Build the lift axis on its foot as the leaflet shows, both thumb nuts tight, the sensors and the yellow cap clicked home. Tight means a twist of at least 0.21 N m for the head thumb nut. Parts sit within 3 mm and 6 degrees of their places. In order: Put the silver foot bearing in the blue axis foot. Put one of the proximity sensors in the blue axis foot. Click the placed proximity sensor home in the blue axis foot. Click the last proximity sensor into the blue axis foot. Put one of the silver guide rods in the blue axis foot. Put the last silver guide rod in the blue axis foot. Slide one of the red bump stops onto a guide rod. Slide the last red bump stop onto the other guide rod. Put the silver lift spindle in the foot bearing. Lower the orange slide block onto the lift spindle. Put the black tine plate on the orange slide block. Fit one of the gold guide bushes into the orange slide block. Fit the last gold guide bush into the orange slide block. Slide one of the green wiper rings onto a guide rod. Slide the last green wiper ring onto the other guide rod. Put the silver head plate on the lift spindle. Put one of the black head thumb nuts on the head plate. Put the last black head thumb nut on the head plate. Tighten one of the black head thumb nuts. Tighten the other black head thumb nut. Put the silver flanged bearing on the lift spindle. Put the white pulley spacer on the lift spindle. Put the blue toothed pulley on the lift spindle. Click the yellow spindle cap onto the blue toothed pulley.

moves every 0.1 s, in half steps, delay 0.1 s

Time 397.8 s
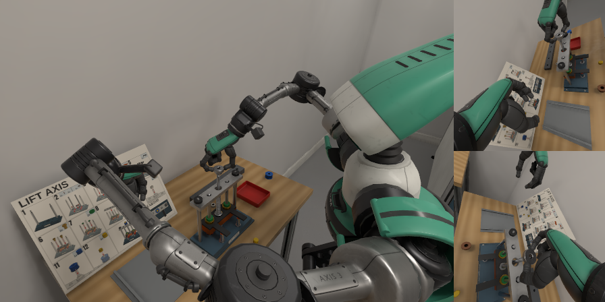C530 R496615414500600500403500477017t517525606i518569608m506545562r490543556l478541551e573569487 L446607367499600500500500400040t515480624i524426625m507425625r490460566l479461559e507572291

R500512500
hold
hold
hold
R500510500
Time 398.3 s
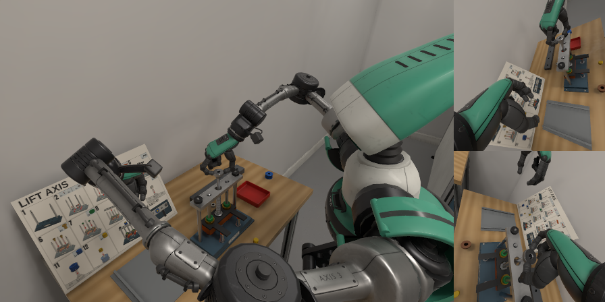C530 R495618414500600500403500477017t517525606i518569608m506545562r490543556l478541551e572570487 L446607367500600500500500400040t515480624i524426625m507425625r490460566l479461559e507572291

R500524500
R500532500
R500534500
R502534500e498506500
R502536500
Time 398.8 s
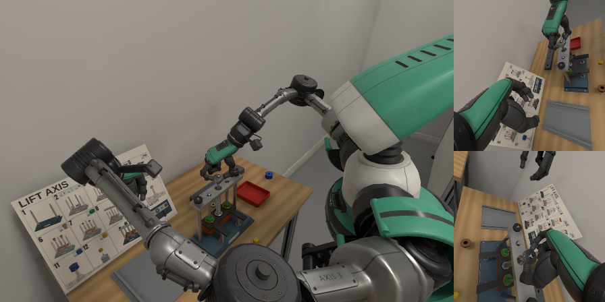C530 R495624414500600500403500477017t517525606i518569608m506545562r490543556l478541551e572572488 L446607367500600500500500400040t515480624i524426625m507425625r490460566l479461559e507572291

R502530498t501507498i501492497
R502532500t499507498i500493498
R500516500t499506498i500494498
Rt500507498i501493497
Rt500508498i501492497
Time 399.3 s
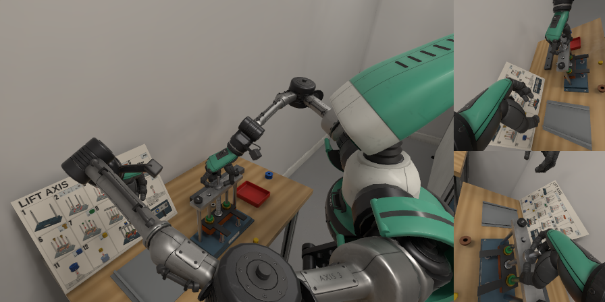C530 R495631414500600500403500477017t518525606i517569607m506545562r490543556l478541551e571574488 L446607367499600500500500400040t515480624i524426625m507425625r490460566l479461559e507572291

Rt500509498i501491497
R500500500500500500500
hold
hold
hold
R500500500
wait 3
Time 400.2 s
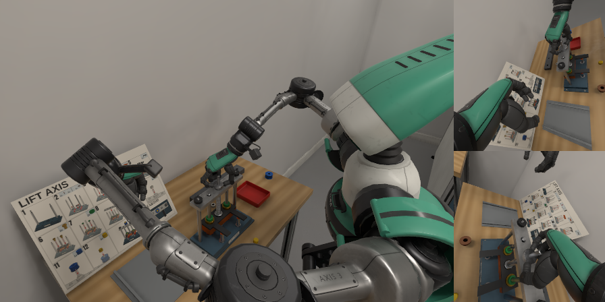C530 R495631414500600500403500477016t518525607i517569607m506545562r490543556l478541551e571574488 L446607367499600500500500400040t515480624i524426625m507425625r490460566l479461559e507572291

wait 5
Rt500505498i501495498
R502504498t500501500i500499500
R501506496t500499500i500501500
Rt500498500i500502500
Rt500497500i500502500
Rt500497500i500503500
Rt498493500i499507500m500500503r500498502l501499502
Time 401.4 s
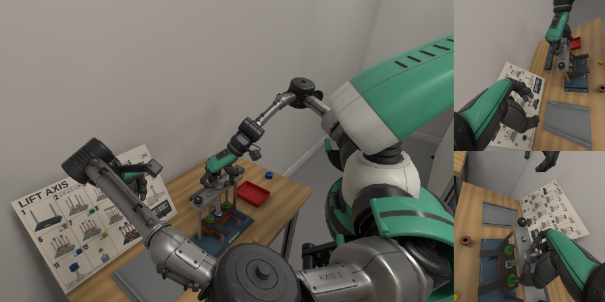C530 R495631414500600500403500477020t518522606i517571607m506545562r490543556l478541551e571574488 L446607367500600500500500400040t515480624i524426625m507425625r490460566l479461559e507572291

Ri499506500m500499506r500499504l501498505
R502500498t499496500m500499511r500497505l500499504
Rm500500508r500499506l500499502
Rm500500507l500500502
R500498498m500501508r500501503
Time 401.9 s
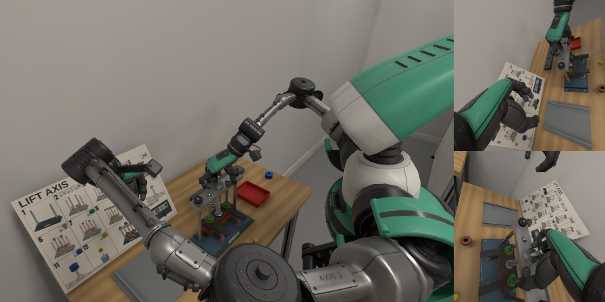C530 R495631414500600500403500477029t516517607i516577607m506544572r490540563l478540555e571574488 L446607367499600500500500400040t515480624i524426625m507425625r490460566l479461559e507572291

R500496498m500501507r500500502
R500494500m500501505r500500502l500500502
Rm500501503
Rm500501501
Rm500500498l501500501
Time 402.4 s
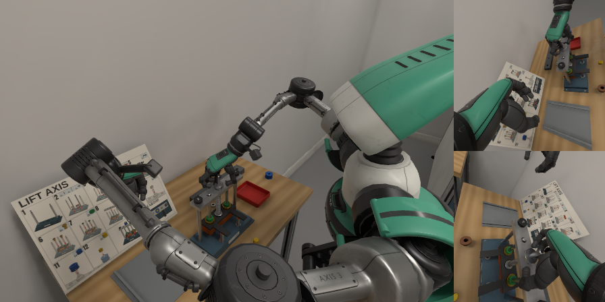C530 R495631414500600500403500477029t516516607i516577607m506545580r490540566l478539558e571574488 L446607367499600500500500400040t515480624i524426625m507425625r490460566l479461559e507572291

hold
Rm500499497
Rm500499497
Rm500500499
Rm500500498
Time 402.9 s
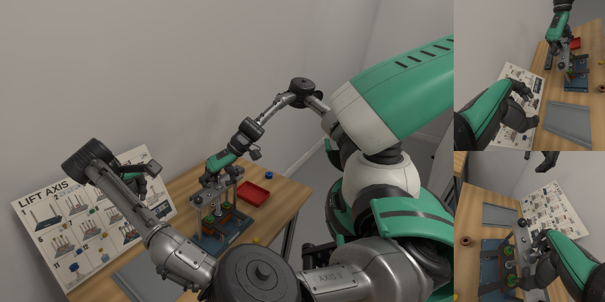C530 R495631414500600500403500477029t516516607i516577607m506544577r490540566l479539559e571574488 L446607367500600500500500400040t515480624i524426625m507425625r490460566l479461559e507572291

hold
Rm500499498
Rm500499498
R502498500
hold
Rm500500499
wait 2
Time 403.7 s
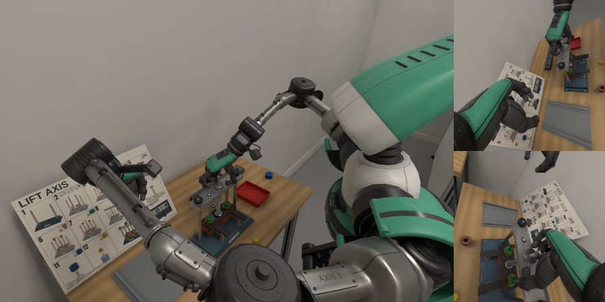C530 R495631414500600500403500477029t516516607i516577607m506544574r490540566l479539559e571574488 L446607367500600500500500400040t515480624i524426625m507425625r490460566l479461559e507572291

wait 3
R502494500t501505500i501495500
R502492500t501511500i501489501
Rt501511500i501488501m500500501
Rt500501500i500500499m500500501
R500498500t500499499i501499498m500500498r500500498l500500499
Rt500502498i501497497m500500497r500500497l500500497
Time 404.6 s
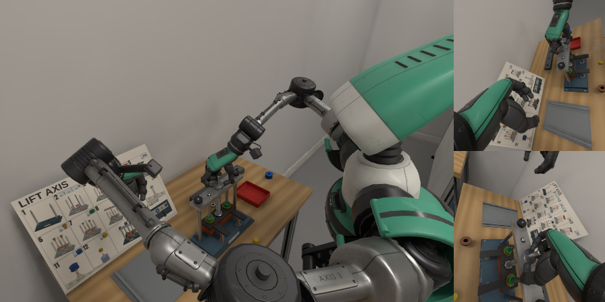C530 R495630414500600500403500477017t517524607i517570609m506543575r490540566l479539559e571574488 L446607367500600500500500400040t515480624i524426625m507425625r490460566l479461559e507572291

Rt500502499i500497499m500500497
Rt500503499i500497499m500500497r500500497l501500498
Rt500504499i500496499m500500497r500500497l501501498
Rt501505499i501495499m500500497l501501498
Rm500500497r500500497l500500498
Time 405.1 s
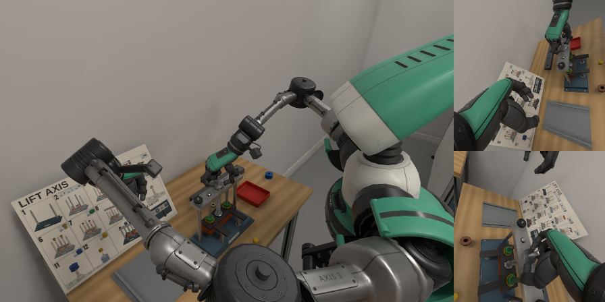C530 R495630414500600500403500477017t517525606i517569607m506544570r490540562l479540555e571574488 L446607367500600500500500400040t515480624i524426625m507425625r490460566l479461559e507572291

Rt501506499i501494499m500500497l500500498
Rm500500497r500501497l500500498
Rt500505499m500500497l500501498
R500500502t500506498i501494498m500500497r500501498
hold
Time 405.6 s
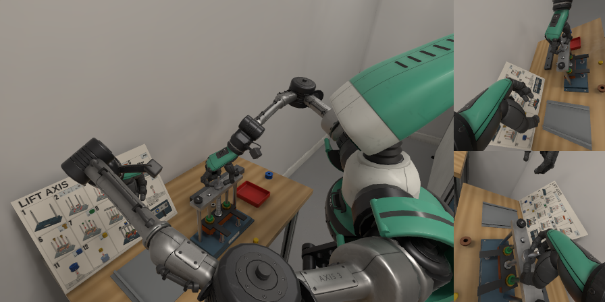C530 R495630414500600500403500477016t517525607i517568608m506544566r490541558l479541552e571574488 L446607367500600500500500400040t515480624i524426625m507425625r490460566l479461559e507572291

R500500502m500501498r499501499l500501499
R500502502r499501499
R500504502
R500506500
R500508500i501493497r500501499
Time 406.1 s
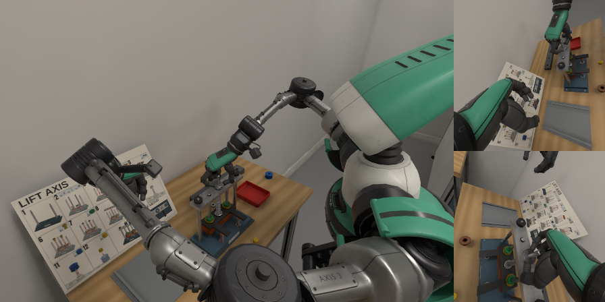C530 R495630415500600500403499477016t517525606i517569608m506545563r490542556l478542551e572574488 L446607367499600500500500400040t515480624i524426625m507425625r490460566l479461559e507572291

R500508500t500507498i501492497
R502506500t501506498i501494497
hold
Rt500506498
hold
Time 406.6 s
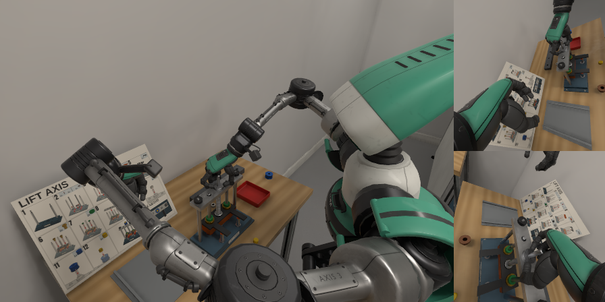C530 R495632415500600500403500477016t517525606i517569607m506545563r490543556l478542551e571575488 L446607367500600500500500400040t515480624i524426625m507425625r490460566l479461559e507572291

R500500500t500505499
Rt500504499i500495498
Rt500501500i500498500
R500496500t500499500i500501500
R500482500
R500464500t500498500i500502500
R502448500t500497500i500503500
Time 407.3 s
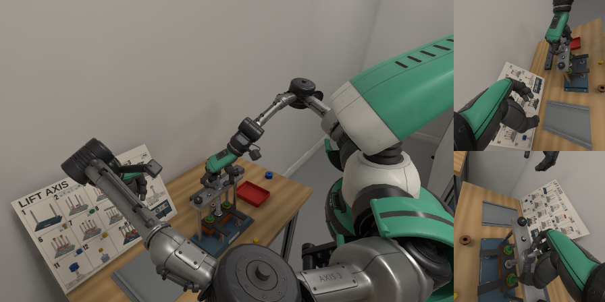C530 R495631415500600500403500477018t517524606i517570607m506545563r490543556l478542551e572575488 L446607367500600500500500400040t515480624i524426625m507425625r490460566l479461559e507572291

R502440500t499494500i499506500m500500502r500499501l500499501
R500448502500498500500t498494500i499506500m500499506r500499502e507478497
R497468505500494500500t499495500m500498507r500498506l501498505
R486500523502484500500m500499507r500499504l500499504
R476530543502470498500m500500505l501499506
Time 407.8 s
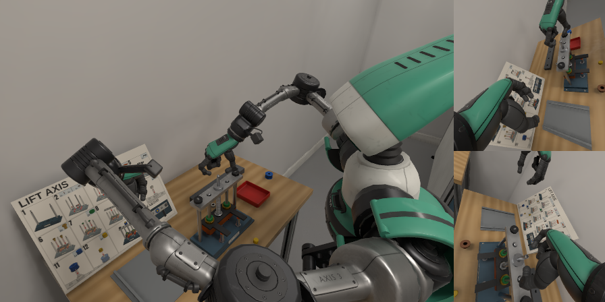C530 R495618415499600500403499475028t516517606i516577607m506544568r490541558l478541553e573570488 L446607367500600500500500400040t515480624i524426625m507425625r490460566l479461559e507572291

R469558563500456498500m500501504r500500502
R468576577500444498500l501499503
R474590580500440500500m500500501r500500502
R483598574500438500500r500500502l500500501
R495606562500436500500r500500502e490548500
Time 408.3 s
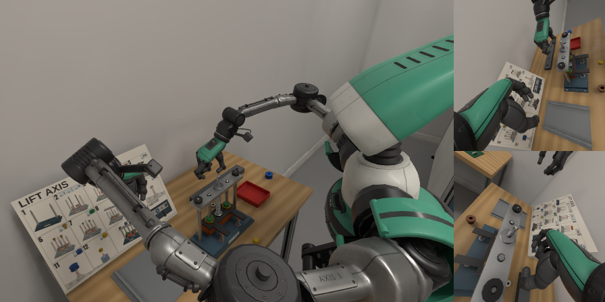C530 R488634431501600500422501438029t516517607i516577607m506544574r490541563l479539559e577582492 L446607367499600500500500400040t515480624i524426625m507425625r490460566l479461559e507572291

R505612550500436500500r500500502e480546493
R509612537502438500500r500500502e471548487
R507608529500442502500e462550481
R504592520500452502500
R502572512500464500500
